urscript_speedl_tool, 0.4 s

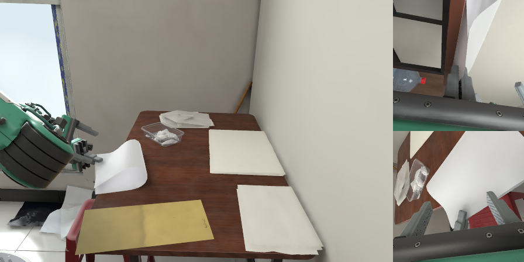R -327 444 893, 70 59 41, -2 58 -81, 89. L -329 535 960, 88 -1 -48, -1 -100 0, 2. Camera 543, 1 39 92, 100 -3 0

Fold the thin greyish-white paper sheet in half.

speedl(in_tool([0.054, -0.029, 0.020, -0.45, -0.45, -0.84]), a=5) # right
rq_move(13) # right
speedl(in_tool([0.000, 0.000, 0.000, 0.00, 0.00, 0.00]), a=5) # left
rq_move(255) # left
